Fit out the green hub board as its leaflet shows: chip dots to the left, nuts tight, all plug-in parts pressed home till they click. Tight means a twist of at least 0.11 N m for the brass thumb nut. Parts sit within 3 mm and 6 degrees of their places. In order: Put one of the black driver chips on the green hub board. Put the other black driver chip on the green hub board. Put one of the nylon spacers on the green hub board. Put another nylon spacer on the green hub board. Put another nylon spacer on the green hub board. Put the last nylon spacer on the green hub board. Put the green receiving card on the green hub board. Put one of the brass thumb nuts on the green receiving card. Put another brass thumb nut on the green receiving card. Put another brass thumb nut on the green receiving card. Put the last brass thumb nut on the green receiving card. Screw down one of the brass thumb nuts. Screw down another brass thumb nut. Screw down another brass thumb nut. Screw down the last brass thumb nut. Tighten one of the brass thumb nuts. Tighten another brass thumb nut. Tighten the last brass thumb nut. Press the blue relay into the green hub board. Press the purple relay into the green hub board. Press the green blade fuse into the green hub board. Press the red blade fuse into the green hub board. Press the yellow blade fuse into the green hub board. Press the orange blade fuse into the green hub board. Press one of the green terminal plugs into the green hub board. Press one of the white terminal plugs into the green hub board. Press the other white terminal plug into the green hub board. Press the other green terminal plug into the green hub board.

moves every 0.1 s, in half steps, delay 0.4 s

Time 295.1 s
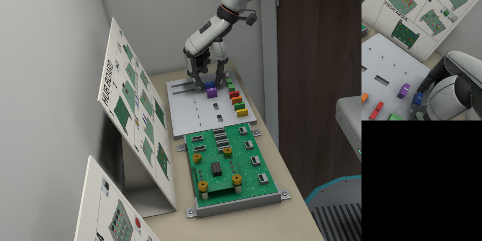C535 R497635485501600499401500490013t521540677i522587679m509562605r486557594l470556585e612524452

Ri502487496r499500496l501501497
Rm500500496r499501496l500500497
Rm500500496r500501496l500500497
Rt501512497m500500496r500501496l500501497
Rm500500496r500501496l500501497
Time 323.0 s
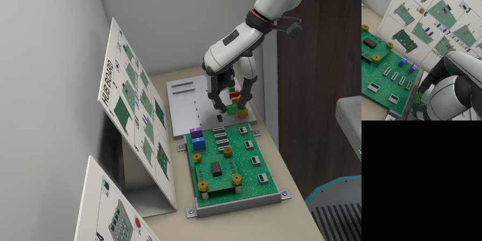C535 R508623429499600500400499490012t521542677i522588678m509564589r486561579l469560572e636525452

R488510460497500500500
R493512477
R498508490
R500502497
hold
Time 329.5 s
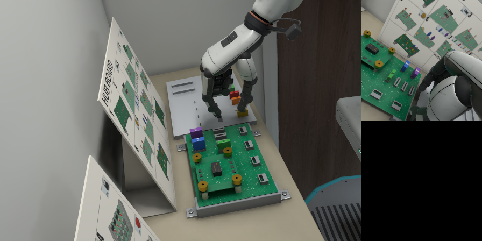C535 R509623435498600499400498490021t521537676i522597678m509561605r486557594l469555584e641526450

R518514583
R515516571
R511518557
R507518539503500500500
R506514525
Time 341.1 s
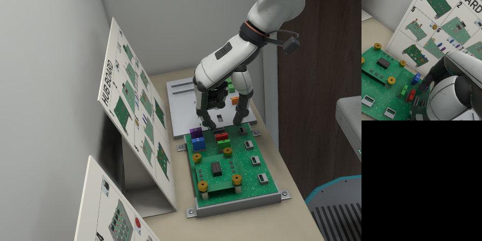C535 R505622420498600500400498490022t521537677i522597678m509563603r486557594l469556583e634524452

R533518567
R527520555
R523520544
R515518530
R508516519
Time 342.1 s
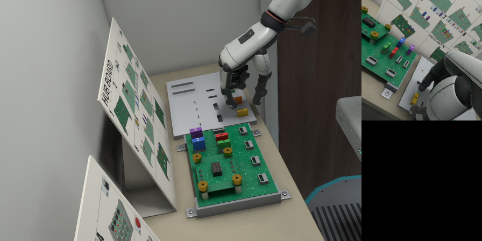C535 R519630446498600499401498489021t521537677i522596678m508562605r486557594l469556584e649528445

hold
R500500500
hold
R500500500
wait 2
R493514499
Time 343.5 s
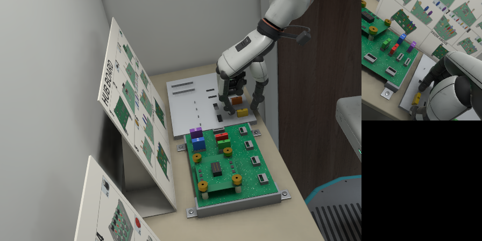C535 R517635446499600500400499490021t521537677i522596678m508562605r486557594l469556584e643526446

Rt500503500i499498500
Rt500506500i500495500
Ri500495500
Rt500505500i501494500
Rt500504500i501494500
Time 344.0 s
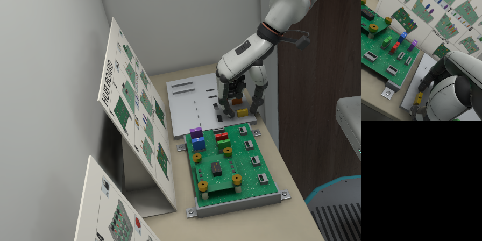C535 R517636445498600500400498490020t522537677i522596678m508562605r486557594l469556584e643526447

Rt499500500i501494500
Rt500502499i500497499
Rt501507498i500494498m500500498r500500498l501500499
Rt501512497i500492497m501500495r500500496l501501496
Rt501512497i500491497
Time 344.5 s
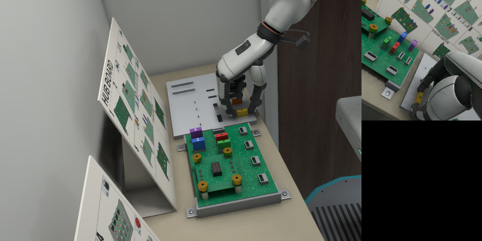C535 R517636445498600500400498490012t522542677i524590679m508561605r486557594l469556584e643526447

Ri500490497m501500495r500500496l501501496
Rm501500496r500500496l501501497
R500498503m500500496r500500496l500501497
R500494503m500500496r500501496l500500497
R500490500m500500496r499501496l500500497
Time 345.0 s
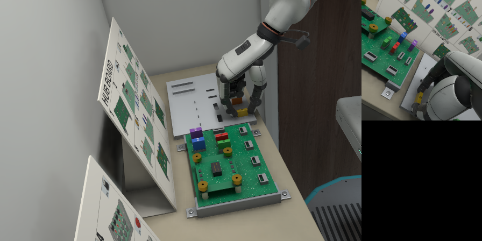C535 R517636445498600500400498490010t521544676i523589678m509562600r486557590l470557580e643526447

R500484500m500500496r499501496l500501497
R500480500m500500496r499501496l500501497
R502476501
R502476501m500501497r500502497l500501498
R499482502
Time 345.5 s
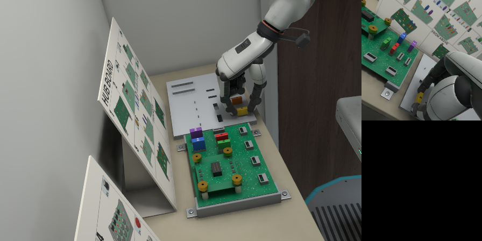C535 R517634445498600500400498490011t521543676i522589678m509562594r486558584l469558575e644527446

hold
hold
hold
R491488485
R481478467
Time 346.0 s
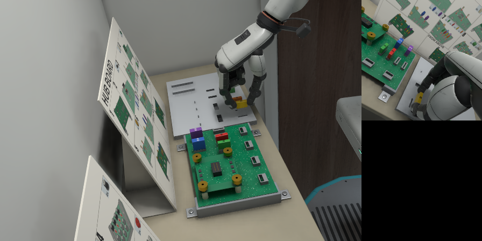C535 R517629446498600500400498490011t521544676i522589678m509563590r486560580l469560572e646527446

R468476447500498500500
R458480433
R457488429
R458494431498500503500
R463500440
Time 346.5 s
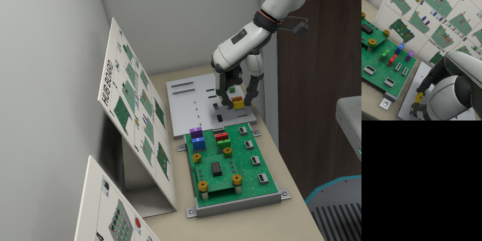C535 R513626439498600500401498490011t521544676i522589678m509563590r486560580l469560572e643526449

R472504452
R482508468
R491510483
R497506495
R500502500497498500500
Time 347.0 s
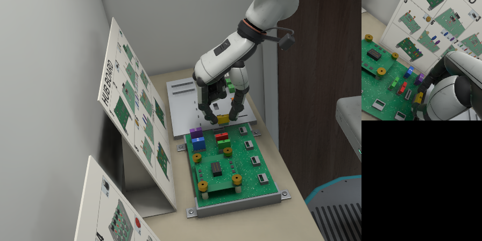C535 R502625422498600500401498490011t521544676i522589678m509563590r486560580l469560572e630524451

R502500501
hold
Rt500510497m500501499r500501499
R502500501
R500502503500498500500
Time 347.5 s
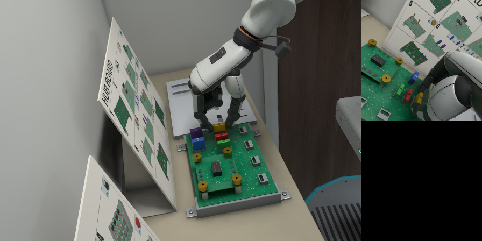C535 R500626420498600499401498489011t521544676i522589678m509563590r486560580l469560572e628524450

R500504503
hold
R502504501
R500504500
R498504499
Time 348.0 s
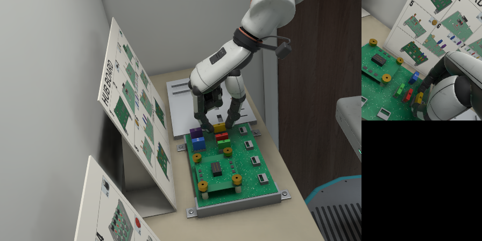C535 R500627420498600499401498488012t521543676i522589678m509564589r486561579l469560572e627524450

R497502500
R503502502
R507504503
R504504501
R500504500
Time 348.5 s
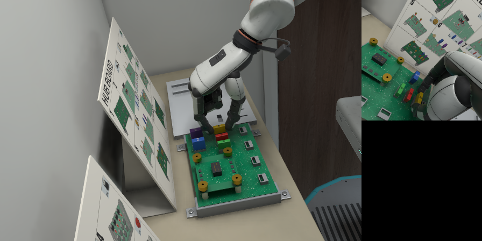C535 R500628419498600499401498488012t521543676i522588678m509564589r486561579l469560572e627523450

hold
hold
R502508501497502500500t501514497i502487496m500500501r499500501
R502512501497504500500t502523494i504478493m500500502l501499501
R500514503t503530491i505472490
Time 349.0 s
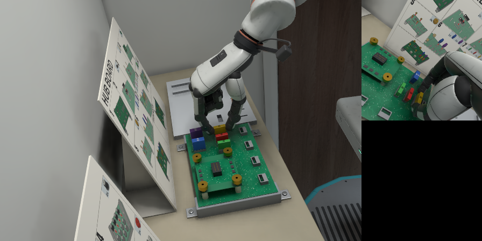C535 R500628420498600499401497488012t521543676i522589678m509564589r486561579l469560572e627524450

R502516501t503530490
R502518501i504472490m500500499r500501499l500500499
R502520501
R502524501
R502526501
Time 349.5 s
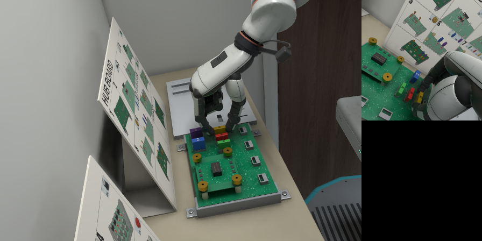C535 R500629420497600497401497490010t521544676i524588678m509564590r485560580l469559573e627523450

hold
hold
R502510501
R502504501
R500500500
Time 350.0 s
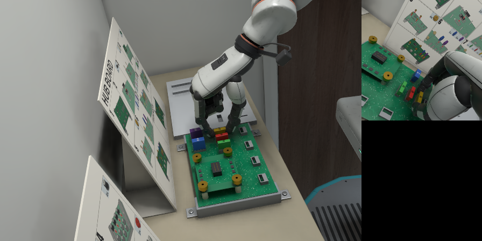C535 R500630420497600497401497490010t521544676i524588678m509564589r485561580l468559572e626523450

R500496500
hold
R500496500
hold
hold
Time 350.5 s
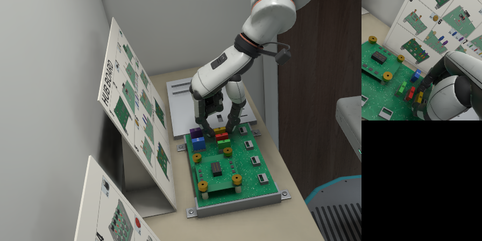C535 R500630420498600498401497490010t521544676i524588678m509564589r485561580l468559572e626524450

R503496500t502515496i501485495
R504494501t500501500i500500501
R506492499t500499500i500501500
R507488501t500498500i500501500
R507484501t500498500i500500499
R506482502t500497500i500500499
R504480501t501495500i500503499m500499506r500497504l501498504
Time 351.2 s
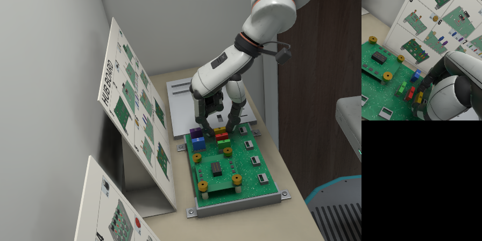C535 R501629420497600498401497490013t521544676i524591679m509564589r485561580l468559572e627524450

R503482502t501495500i499503499m500499508r500496505l501498505
R502488501i498504499m500499508r500497510l501498509
Ri498501500m499500509l501499506
Rm499499507r500499505
Rm500499505r500500503l501500502
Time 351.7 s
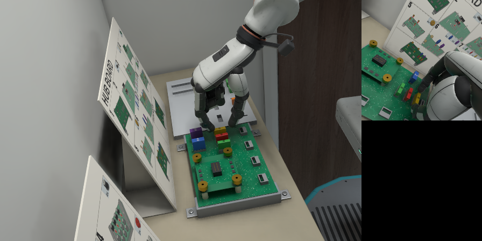C535 R502625420497600498401497490019t521538676i523595678m509563594r486558583l469557575e630524451

R502498504m500500503r500500503l500500502
R506492518m500500502r500500503l500500503
R512488536
R521490560m500500501l501499501
R529496582
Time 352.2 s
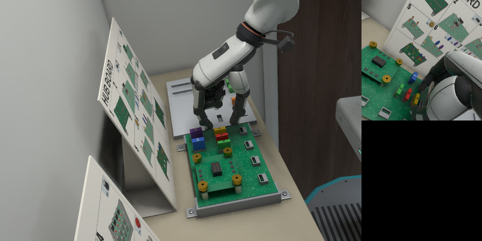C535 R502624420497600498401497490021t521537676i522597678m509561603r486557592l470556582e631524451

R533504593501500498500
R534510599
R533516596504500498500
R532518592
R527518575504500498500
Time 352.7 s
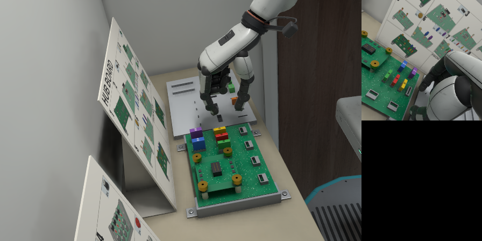C535 R508623437497600497401497490021t521537676i522597678m509561605r486557593l470555584e640526449

R521520560
R515520542
R510520526
R504512511
R502504504503500500500
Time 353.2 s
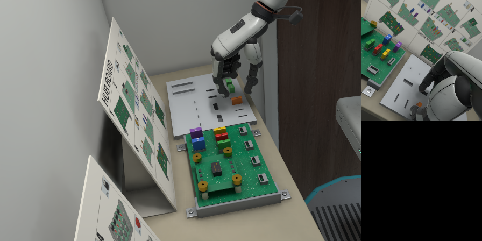C535 R516627458497600498401497489021t521537676i522597678m509561605r486557593l470555584e643527442

hold
R500498500
R497500500
R492512501
R487526500
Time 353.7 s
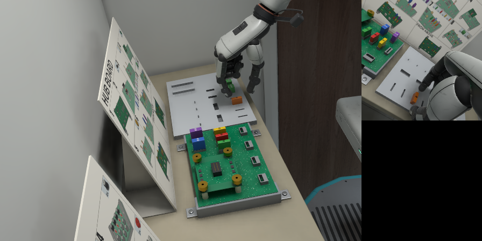C535 R518630462498600499401498489021t521537676i522597678m509561605r486557593l470555584e642526441

R488528498
R493522499
R497512500
hold
hold
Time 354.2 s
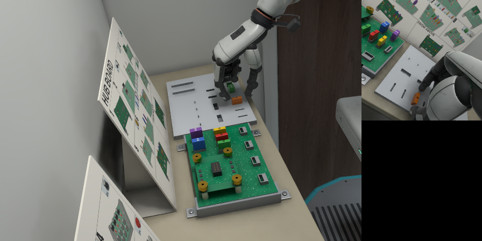C535 R515634462499600500401499489021t521537676i522597678m509561605r486557593l470555584e637525443

Rt500502500i500497500
Rt500504500i500495500
Ri500495500
Rt500504500i500495500
Rt500503500i500495500
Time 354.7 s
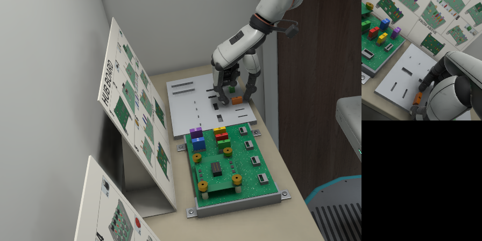C535 R515636462498600500401498489020t521537676i522596678m509561605r486557593l470555584e636525443

Rt500503500i500495500
Rt500498500i500497500
Rt500502499i500496498
Rt500507498i501493497m500500496r500501497l500501497
Rt501511497i501491497r500500496l501501496
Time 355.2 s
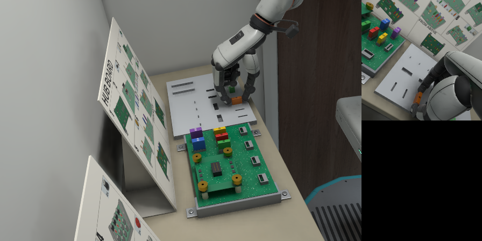C535 R515636462498600500401498489012t522542677i522590679m509561605r486557593l470555584e636525443

Rt501511498i501492498m500500495r500500496
Rm500500495r500500496l501501496
Rt501509498r500500496
R500496500m500500496r500501496l501501497
R500490500m500500496r500501496l500501497
R500484500
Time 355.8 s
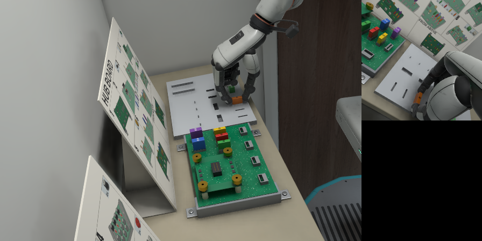C535 R515636462498600500401498489011t522542676i522588678m509562601r486557589l470556580e636525443

R500478500m500500496r500501496l500501497
R502474501m500500496r500501496l500501497
R502474501
R500484500m500501497r499502498l500501498
hold
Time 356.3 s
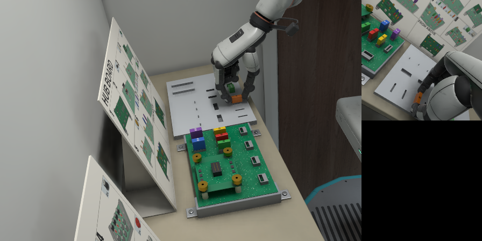C535 R515633461498600500401498489011t522543676i522588678m509562594r486558584l470558576e638525443

R500500500
Rm500501499r500502499
R498496499
R494488485
R488480470
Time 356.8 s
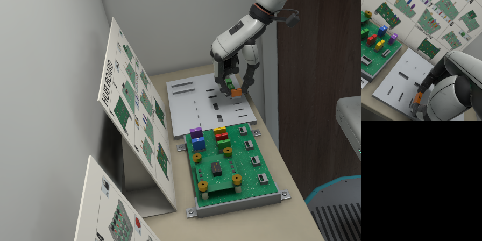C535 R515629461498600500401498489012t522543676i522588678m510563589r486560580l469559572e640526442

R479478450
R471480431
R465486418500498500500
R464490417
R467494420497498500500
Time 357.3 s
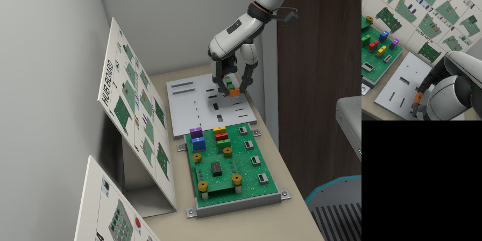C535 R512626455498600500401498490012t522543676i522588678m510564589r486561579l469559572e640526444

R472498429
R477504443
R481506454
R488510470
R494512482
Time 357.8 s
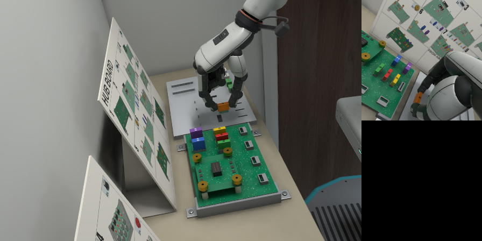C535 R503624434499600500401499488012t522543676i522588678m510564589r486561579l469559572e633524449

hold
R501502498499498502500
hold
hold
R502500501
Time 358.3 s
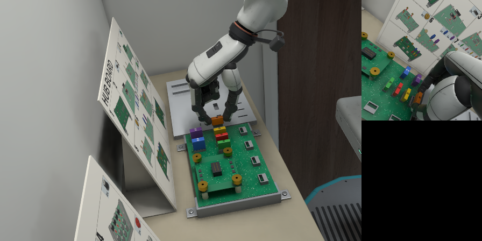C535 R499626426499600500401499488012t522543676i522588678m510564589r486561579l469559572e628524450

R502502501
R502504501500498500500
hold
R500504500
R500504500
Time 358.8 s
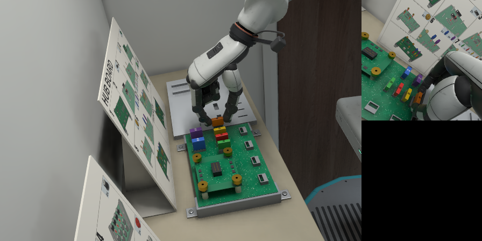C535 R500626426498600500401498487012t522543676i522588678m510564589r486561579l469559572e628524450

R499504502
R499504502
R502504501
R507504501
R504504501
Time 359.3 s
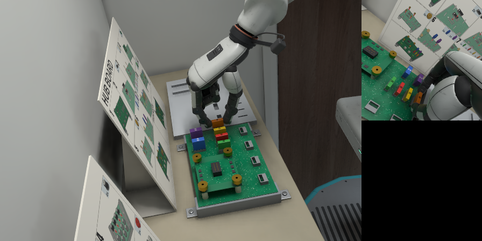C535 R499628426498600500401498487012t522543676i522588678m510564589r486561579l469559572e627524450

R502504501
R499504502
hold
hold
hold
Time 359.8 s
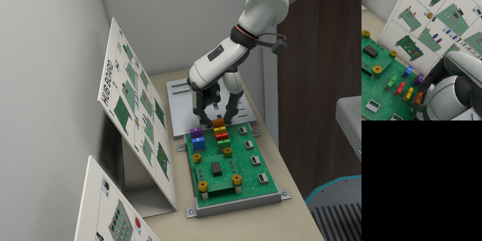C535 R500628426498600500401498487012t522542676i522588678m510564589r486561579l469559572e627524450

R502506501t501517496i502485496m499500502r500500501l501499501
R503510500t502526492i504476492
R503514500502500501500t502529490i504473490m500500501
R502516501i505472490r499500499l500501500
R500518500m500500499
R500520500
R502522501
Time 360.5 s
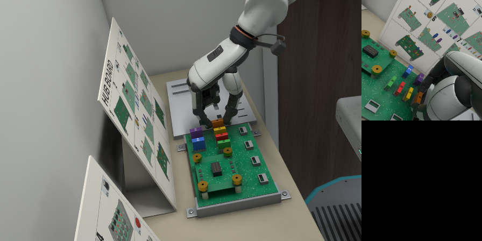C535 R500628426498600500401498487011t522544676i522588678m509564590r486561580l469559573e627523450

R502520501
R502518501
hold
R502510501
R502504501
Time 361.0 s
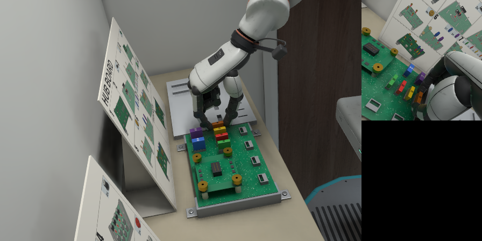C535 R499630426497600500401497487010t521544675i522587678m509564589r485561580l469560573e626523449

R500498500
R500496500
R502496501
hold
hold
R502496501t502521494i503478493
